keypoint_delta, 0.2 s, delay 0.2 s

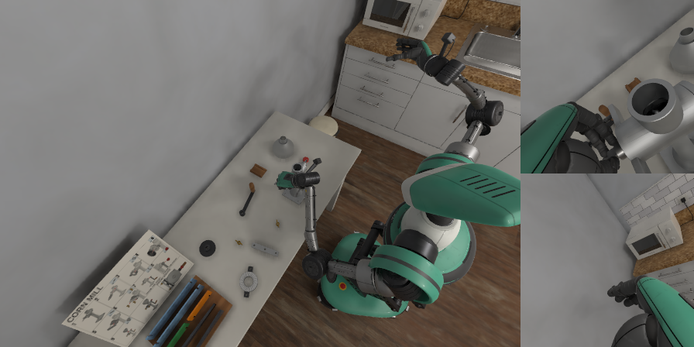R 441 632 878, -81 27 52, 54 2 84, 96, tips 15 -12 123, 21 106 124, 4 106 125, -13 107 122, -28 104 102. L 27 1047 547, 0 100 1, 81 1 -59, 8, tips 15 -37 124, 23 -65 126, 6 -57 125, -10 -43 56, -22 -42 51. Base. Camera 1257, -8 86 51, 100 9 0

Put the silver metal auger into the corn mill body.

R501500500 L508500508494501505508501495t500489497i499507498m501507497r500501500l501500500 B500500500
